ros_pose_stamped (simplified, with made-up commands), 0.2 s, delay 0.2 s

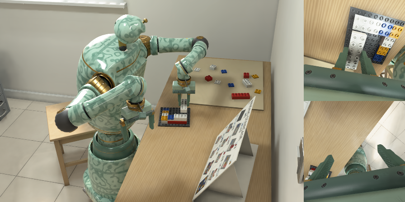R 404 -411 234, 1 0 -100, -55 -83 -1, 110. L 422 50 77, 0 -1 -100, -95 -32 0, 31. Base. Camera 971 -1417 1144, -37 74 -56, 91 42 -5
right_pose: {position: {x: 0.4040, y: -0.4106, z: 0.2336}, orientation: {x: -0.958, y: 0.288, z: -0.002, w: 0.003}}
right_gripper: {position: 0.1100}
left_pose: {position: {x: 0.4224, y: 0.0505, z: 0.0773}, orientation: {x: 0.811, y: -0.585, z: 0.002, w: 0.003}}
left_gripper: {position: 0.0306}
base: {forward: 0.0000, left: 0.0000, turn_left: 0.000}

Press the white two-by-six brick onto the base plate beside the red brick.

right_pose: {position: {x: 0.4039, y: -0.4105, z: 0.2336}, orientation: {x: -0.958, y: 0.288, z: -0.002, w: 0.003}}
left_pose: {position: {x: 0.4226, y: 0.0488, z: 0.0654}, orientation: {x: 0.810, y: -0.586, z: 0.002, w: 0.003}}
left_gripper: {position: 0.0197}
base: {forward: 0.0002, left: 0.0002, turn_left: 0.000}
